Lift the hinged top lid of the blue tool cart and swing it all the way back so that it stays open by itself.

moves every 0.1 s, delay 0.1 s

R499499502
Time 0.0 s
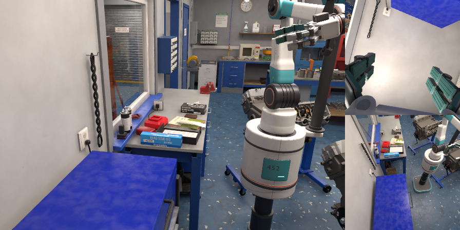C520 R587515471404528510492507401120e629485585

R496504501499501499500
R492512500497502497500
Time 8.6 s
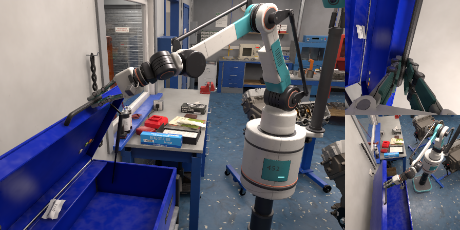C520 R431561465410544501457410508013e584499528

R443475514500498508500
R442478514500498508500
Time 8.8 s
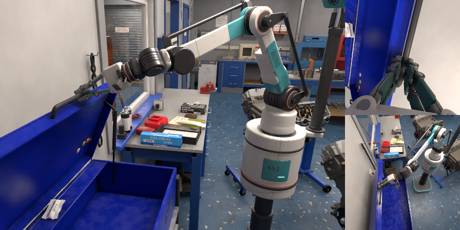C520 R420557468408540499460409507013e579503528

R442481515500498508500
R442483515500499508500
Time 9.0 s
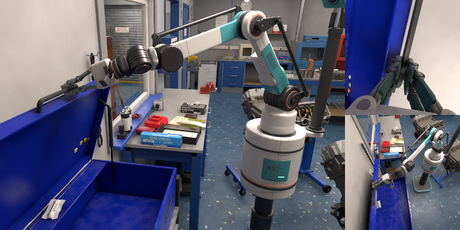C520 R409554470407536497464407506013e572507528

R442486515500500507500
R443488515500500507500
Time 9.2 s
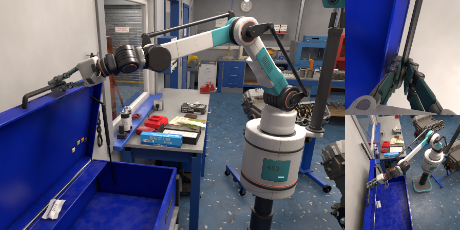C520 R397552472405532496468405506013e565514527

R449491514500500506500
R456493513500500505500
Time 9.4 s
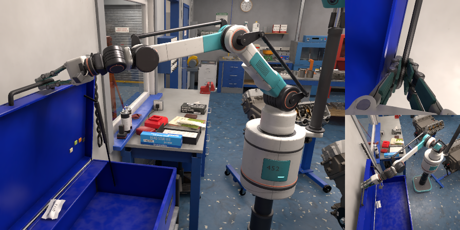C520 R386551474404529495471404505013e558522527

R467495511500501504500
R476495510
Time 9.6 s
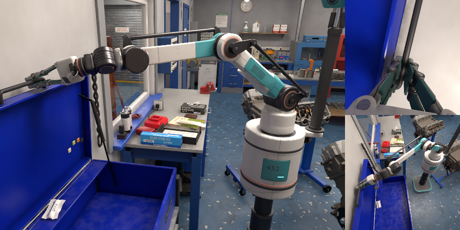C520 R379551475404527495473404505013e553528526

R484495509500501502500
R489495508500501502500
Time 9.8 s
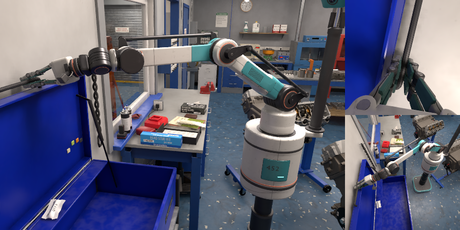C520 R376551476404526495474404505013e550532526

R493495507
hold
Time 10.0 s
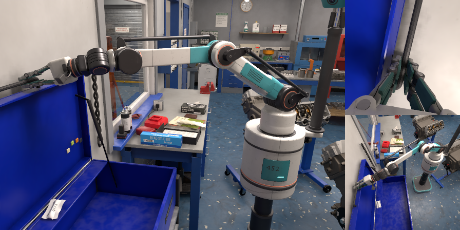C520 R376551476403526495474404505013e550532526

hold
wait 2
R495495507500501501512
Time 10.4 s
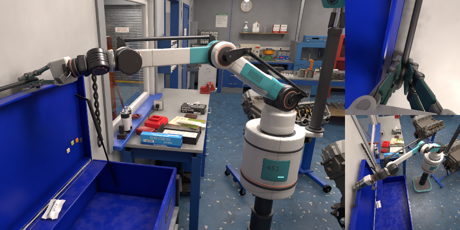C520 R376551476403526495474404505013e550533526

hold
hold
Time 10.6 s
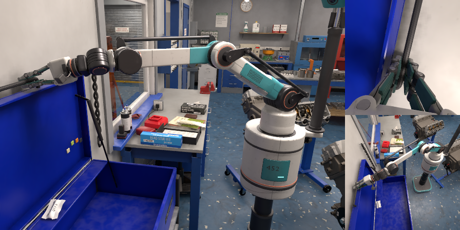C520 R375551476403526495474403505016e549533526

hold
R504497500
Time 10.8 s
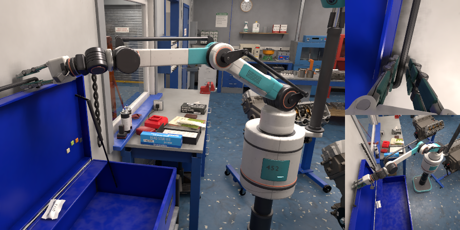C520 R373550478403525496474403505025e548534526

R513495499
R522493499
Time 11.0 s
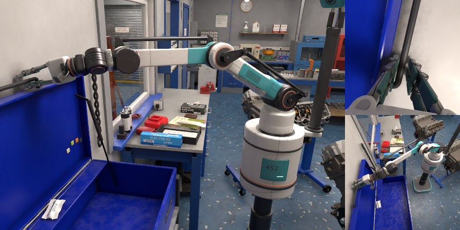C520 R375550478403525496475403505025e550532526

R532490501
R539488504500500500525
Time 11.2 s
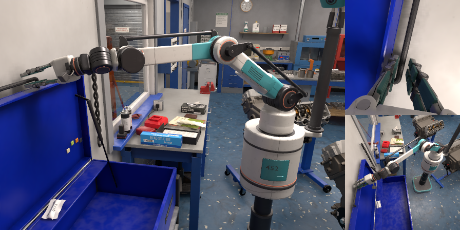C520 R382548477403525496475403505025e556524527

R546487505
R551487503500500500540
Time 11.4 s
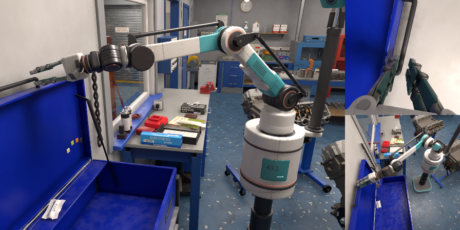C520 R391546478403524496476403505036e564514529

R551488501500501500539
R547490500500501499521
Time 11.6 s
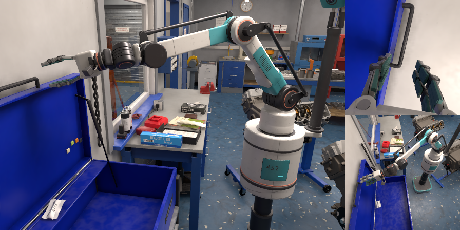C520 R400544478403524496476403505071e568510530

R536493499
R523495500
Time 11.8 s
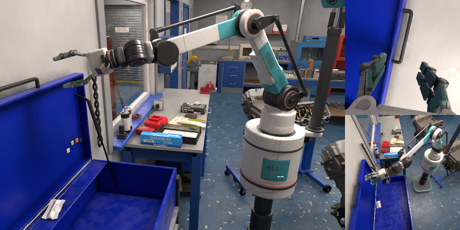C520 R411542477403524496475403505081e578501533

R511497501
R504498501
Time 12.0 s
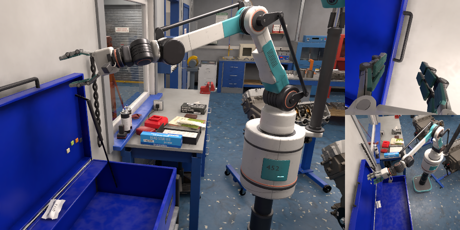C520 R414542477403525496475403505081e580500533

hold
hold
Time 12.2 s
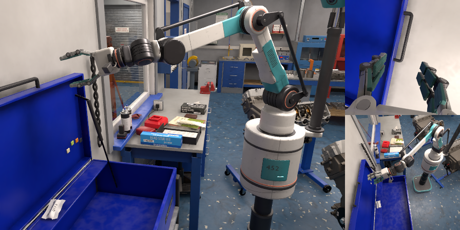C520 R413542477403525496475403505081e580500533

hold
hold
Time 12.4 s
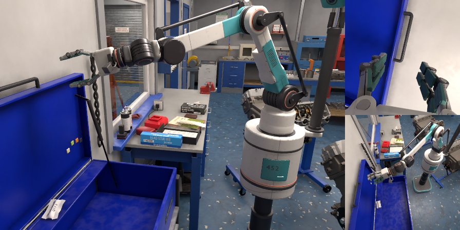C520 R414542477403525496475403505081e581500533

R502497502
R503497503
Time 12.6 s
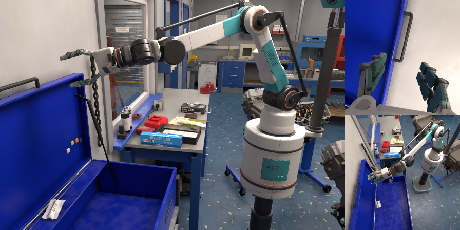C520 R414542477403525496475403505081e581500533

hold
hold
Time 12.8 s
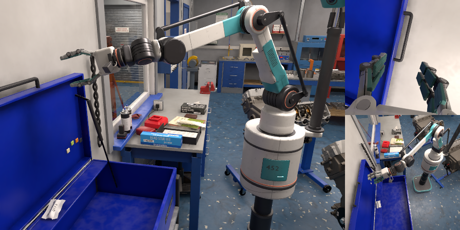C520 R414542478403525496475403505081e581499533

R501498501
hold
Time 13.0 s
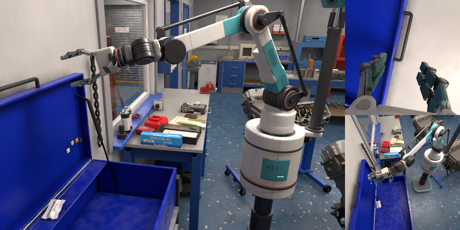C520 R414542478403525496475403505081e581500533

hold
hold
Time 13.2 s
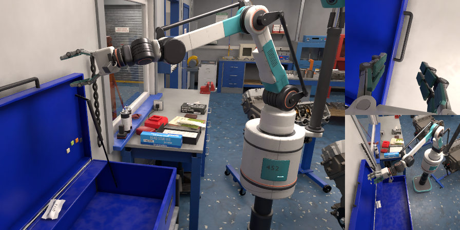C520 R414542477403525496475403505081e581500533

hold
hold
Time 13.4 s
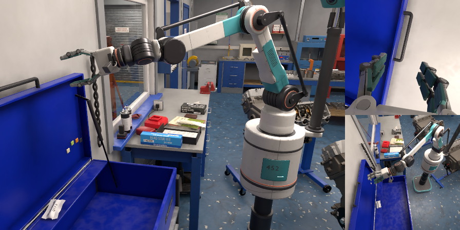C520 R414542478403525496475403505081e581500533

hold
hold
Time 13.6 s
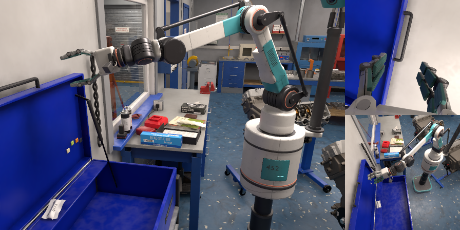C520 R414542478403525496475403505081e581500533

hold
hold
